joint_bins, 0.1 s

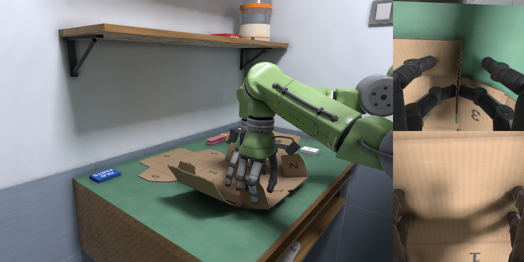R joints -21 20 16 58 143 114 73, 538 -21 15, 1 0 -100, 0 100 0, 126, tips 18 -74 147, 18 74 147, -18 74 147, -18 -74 147. L joints -12 -10 29 91 125 142 47, 426 125 61, 0 -1 -100, -1 100 -1, 55, tips 19 36 146, 18 -35 146, -18 -7 138, -18 7 138. Torso joints 721. Base. Camera 135 671 366, 64 -72 -26, -75 -67 1

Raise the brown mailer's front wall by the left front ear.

128 128 128 128 128 128 128 237 128 128 128 128 128 128 128 128 128 128 128 128 129 135 125 123 130 125 129 111 128 128 128 128 128 128 128 128 128 128 128 128 128 128 128 128
